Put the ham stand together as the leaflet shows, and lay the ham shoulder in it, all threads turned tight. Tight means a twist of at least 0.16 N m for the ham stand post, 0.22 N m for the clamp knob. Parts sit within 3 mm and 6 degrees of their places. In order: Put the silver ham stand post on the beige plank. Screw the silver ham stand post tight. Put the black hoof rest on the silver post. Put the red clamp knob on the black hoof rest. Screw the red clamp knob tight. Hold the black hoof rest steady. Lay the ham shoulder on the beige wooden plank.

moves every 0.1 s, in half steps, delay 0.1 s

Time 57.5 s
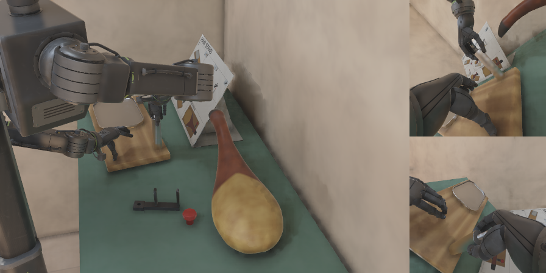C533 R457697581500600500465501594023t513521604i518558605m503557605r490553602l477555592e493623497 L428716570529586542451552429081t513507603i518411604m503410605r490410602l476412586e337659522

Rt502520493i499488497
R500500500500504500500
R500500500500510500500
R500500500500514500500
R500500500500518500500
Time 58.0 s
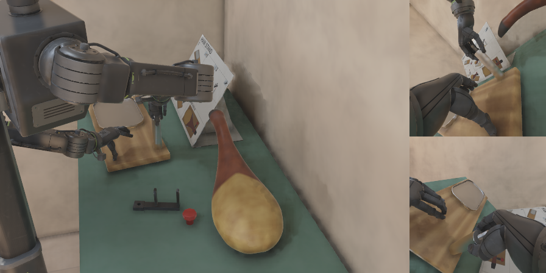C533 R457697580500600500468500595023t513522604i517558605m503557605r490553602l477554592e493623497 L428716570529586543451552429081t513507603i518411604m503410605r490410602l476412586e337659522

R500500500500516500500
R500500500500514500500
R500500500500510500500
R500500500500508500500
R500500500500506500500
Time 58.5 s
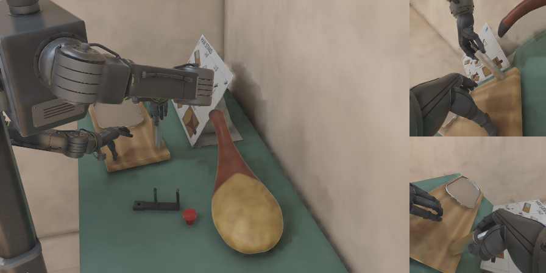C533 R457697581500600500478500598023t513522604i517558605m503557605r490553602l477554592e493625496 L428716570529586543451552429081t513507603i518411604m503410605r490410602l476412586e337659522

R500500500500506500500
R500500500500506500500
R500500500500500500500 L500500500500500500500
hold
hold
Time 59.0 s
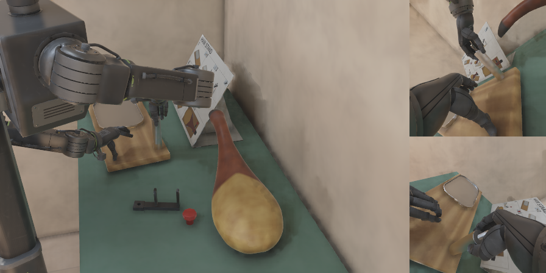C533 R457697581500600500481500598023t513522604i517558605m503557605r490553602l477554592e493626495 L428716570529586542451551429081t514507603i518411604m503410605r490410602l476412586e337659522

hold
Lt501504499
Rt501523492i500486496m501492498 Lt500503499
R499500498500504500500t502527490i500484495m501491497
R499500498500510500500
R499500498500516500500t501520493i499488496m501493497
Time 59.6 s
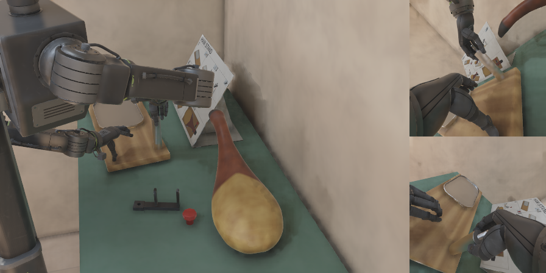C533 R457697581500600500481500598022t513522604i518558605m503557605r490553602l477554592e493626495 L428716570529586542451551429081t515511602i518411604m503410605r490410602l476412586e337659522

R499500498500518500500
R500500500500518500500 Lt500502499
R500500500500518500500 Lt499502499
R500500500500518500500
R500500500500520500500
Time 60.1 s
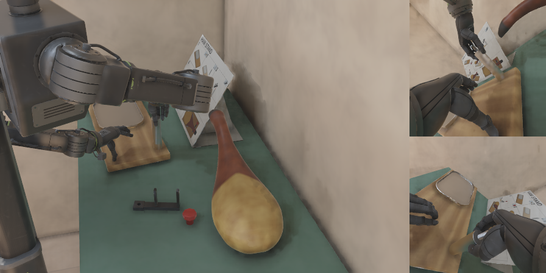C533 R457697581500600500494500600023t512522604i518558605m504557605r490553602l477554592e492628495 L428716570529586542451551429081t515511602i518411604m503410605r490410602l476412586e337659522

R500500500500520500500
R500500500500518500500 Lt499503499
R500500500502518499500
R500500500502518499500t504521493i499488497m500493498 Lt498502499
R499500498500516500500
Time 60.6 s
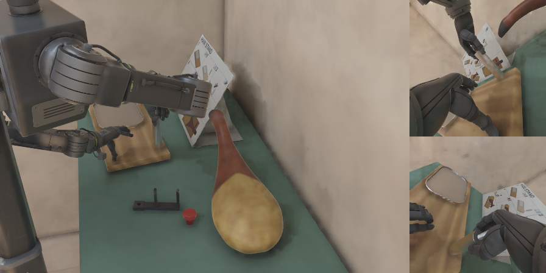C533 R457697581500600500508500600023t512522604i518557605m504557605r490553602l477554592e490631494 L428716570529586542452551429081t514511602i518411604m503410605r490410602l476412586e337659522

R500500500500512500500
hold
R500500500500506500500
R499500498500506500500t503524492i499486496m500492498
R499500498500506500500t503521494i499488497m500493498 Lt498502499
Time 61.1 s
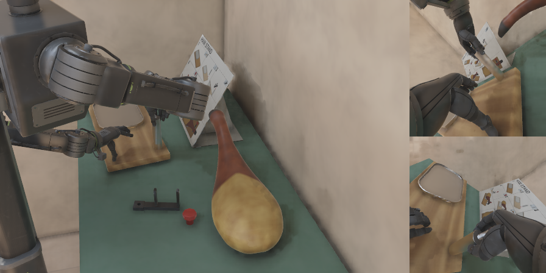C533 R457697581500600500516500599023t513522604i518557605m504557605r490553602l477554592e489632494 L429716570529586542452551429081t514511602i518411604m503410605r490410602l476412586e337659522

R498500501500506500500t503521493
R498500501500506500500t503522492i500487496m500492497
R500500500500506500500t504525490i500485495m500491497
R500500500500506500500t504529488i499484494
R500500500500500500500t505530487i499483494m501490496 L500500500t498502499
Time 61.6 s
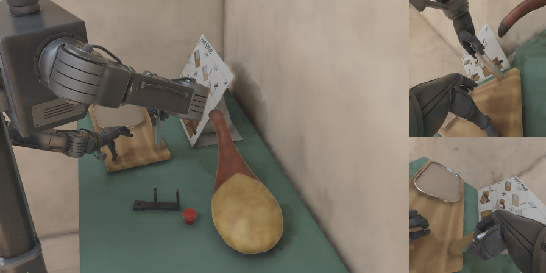C533 R457697581500600500520500598022t512522604i518557605m503557605r490553602l477554592e489633494 L429716570529586542452551429081t513511601i518411604m503410605r490410602l476412586e337659522

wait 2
Lt498502499
hold
Rt503526490i499485495m500491497
Rt501513497i499493499m500496499
Rt500499500i500501500m500501500
Rr500501500l500501500
Rt500499500i500502500m500502500r500502500l500502500
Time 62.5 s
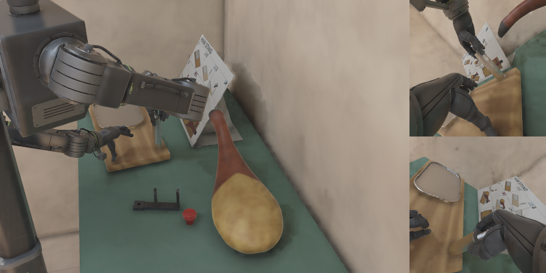C533 R457697581500600500520500598024t513521604i518558605m504557605r490553602l477554592e489633494 L429716570529586542452551429081t512512601i518411604m503410605r490410602l476412586e337659522

Rt500499500i500502500m500502500r500503500l500504500
Rt500497500i500504500m500504500r500505500l500505500 Lt500501499
Rt500491500i500508500m500508500r500510500l500511500
Ri500506500r500510500l500511500
Rt500495500m500504500r500509500
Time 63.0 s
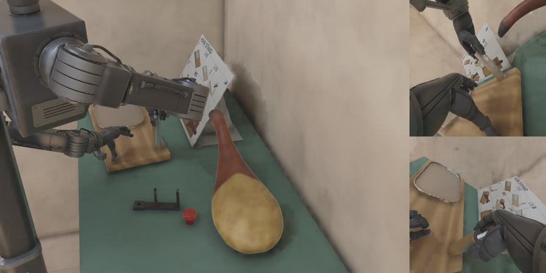C533 R457697581500600500520500598037t512514604i518564605m504564605r490561602l477563592e489633494 L429716570529586542452551429081t512512601i518411604m503410605r490410602l476412586e337659522

L499500498
Rt500501500
hold
hold
R499498498
hold
hold
Lt500502500
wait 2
R499500498500490500500t500499500i499501500m500501500r500501500l500501500
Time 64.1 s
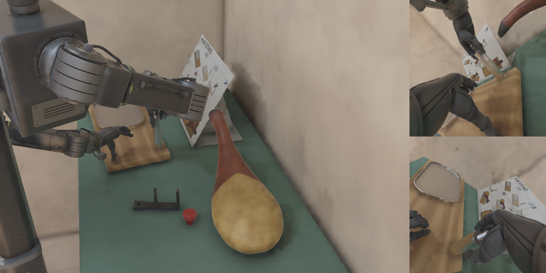C533 R457696581500600500520500598042t512512604i518566605m504566605r490567602l477569592e489633494 L429716570529586542451551429081t512512601i518411604m503410605r490410602l476412586e337659522

R499500498500480500500
R500500500500470500500
R502498499500464500500
R502498499500458500500
R499500498500456500500
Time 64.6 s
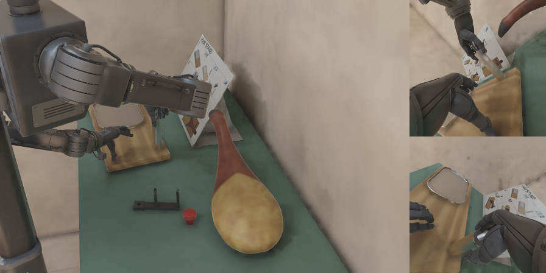C533 R457697581500600500502500600043t512511604i517567605m504567605r490568602l477570592e490631494 L429716570529586542451551429081t512512601i518411604m503410605r490410602l476412586e337659522

R499500498500456500500e511468512
R500500500500458500500 Lt501501499
R500496500500464500500
R501496502501470502500
R500498500501480502500
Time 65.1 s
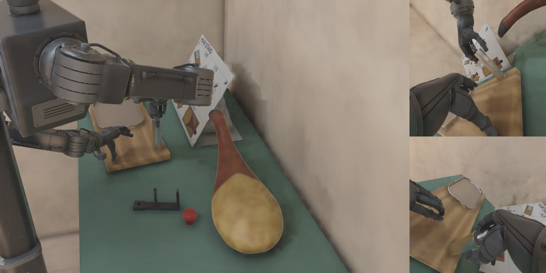C533 R457697581500600500471500596043t512511604i517567605m504567605r490568602l477570592e493625496 L429716570529586542451551429081t513512601i518411604m503410605r490410602l476412586e337659522

hold
hold
hold
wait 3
R499500496
hold
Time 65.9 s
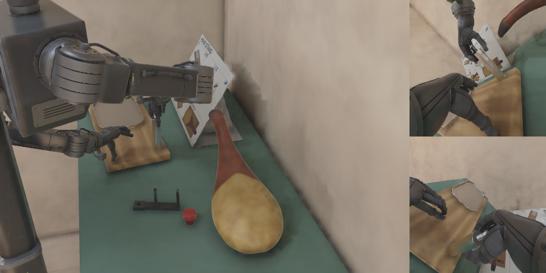C533 R457696581500600500465500594043t512511604i517567605m504567605r490568602l477570592e493624497 L429716570529586542451551429081t513512601i518411604m503410605r490410602l476412586e337659522

hold
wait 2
R499498498t500505500i500495500m500495500r500495500l500497500
hold
Rt500505500m500495500r500495500l500497500
Rt500504500i500495500m500495500r500495500l500497500
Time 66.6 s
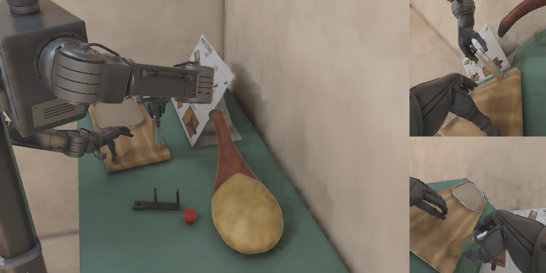C533 R457696581500600500465500594037t512514604i517564605m504564605r490565602l477567592e493624496 L429716570529586542451551429081t513512601i518411604m503410605r490410602l476412586e337659522

Rt500504500i500495500m500495500r500495500l500497500
Rt500504500i500495500m500495500r500495500l500497500
Rt500504500i500495500m500495500r500495500l500497500
R500502500t500504500i501500500m500495500r500495500l500496500
Rt501506499i500496499m500498499r500495500l500493500
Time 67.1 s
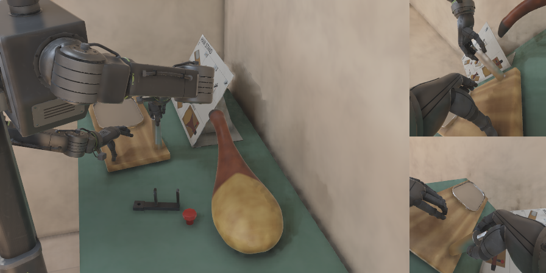C533 R457696581500600500465500594026t512519605i517558606m504558606r490557602l477563592e493624496 L429716570529586542451551429081t513512601i518411604m503410605r490410602l476412586e337659522

Rt502519494i500490497m500496498l500492500
Rt503531488i499484495m500493497
R499502498t503532486i499483494m500491496
Rt503532487i499481494m500490497r500498500l500497500
Rm500489496
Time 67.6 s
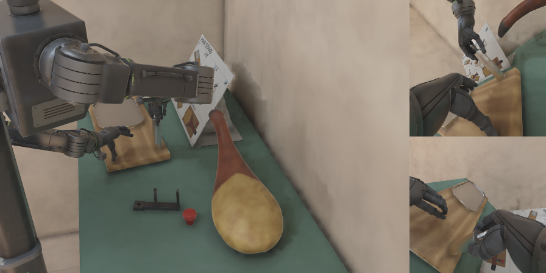C533 R457697581500600500465500594022t512522604i517557605m503557605r490553602l477554592e493624496 L429716570529586542451552429081t513512601i518411604m503410605r490410602l476412586e337659522

Rt504531487
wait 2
R500502500499506498500
R500502500499512498500
R500502500500518500500
R500502500500520500500
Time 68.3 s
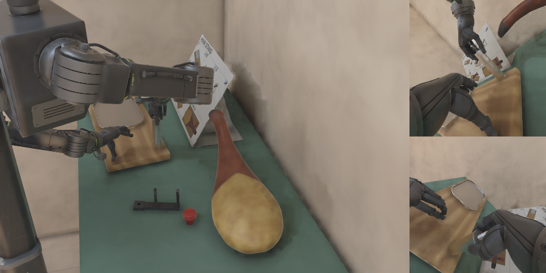C533 R457697581500600500469500595022t512522604i518557605m502556605r490551602l477552592e493624496 L429716570529586542451552429081t513512601i518411604m503410605r490410602l476412586e337659522

R500502500500520500500
R500502500500520500500e497506500
R500502500500516500500
R500500500500500500500
hold
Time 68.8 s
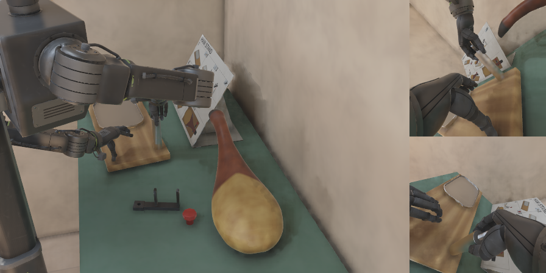C533 R457697581500600500481500598022t510522604i518557605m502556605r490551602l477552592e493626496 L428716570529586542451552429081t513512601i518411604m503410605r490410602l476412586e337659522

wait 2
Rt507532486
hold
R500500500500504500500
R500500500500510500500
R500500500500516500500
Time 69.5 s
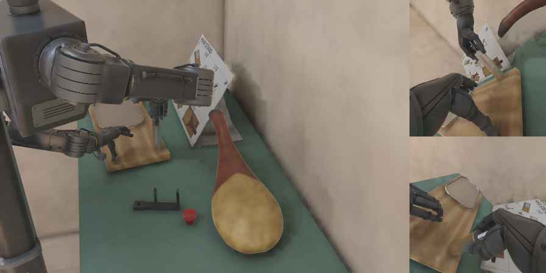C533 R457697581500600500479500598022t511522604i518557605m502556605r490551602l477552592e493625496 L429716570529586542451551429081t513512601i518411604m503410605r490410602l476412586e337659522

R500500500500520500500
R500500500500520500500
R500500500500520500500 Lt501502500
R500500500500518500500
R500500500500514500500
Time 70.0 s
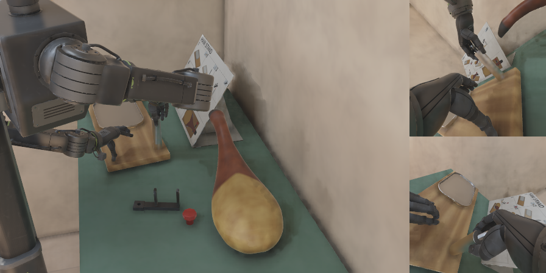C533 R457697581499600500491500600022t510522604i518557605m502556605r490551602l477552592e492628495 L428716570529586542451551429081t513512601i518411604m503410605r490410602l476412586e337659522

R500500500500494500500t509531486i499481493m501489496 Lt501501499
hold
hold
hold
hold
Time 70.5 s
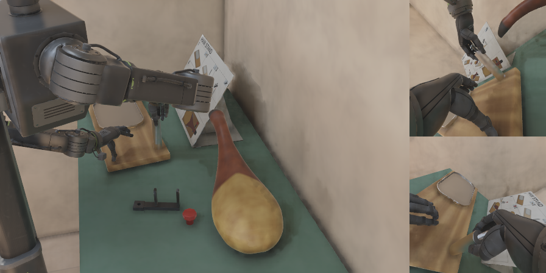C533 R457697581499600500491500600022t511522604i519557605m503556605r490551602l477552592e492628495 L429716570529586542451551429081t513512601i518411604m503410605r490410602l476412586e337659522

Rt504517495i499490497m501495498
Rt499500500i500499500m500499500
Rt500499500i500501500m500501500r500501500l500501500
Rt500499500i500502500m500502500r500502500l500502500
Rt501499500i500502500m500502500r500503500l500503500
Rt501498500i500503500m500503500r500504500l500504500
Rt501492500i500508500m500508500r500512500l500512500
Rt502492500i499508500l500513500
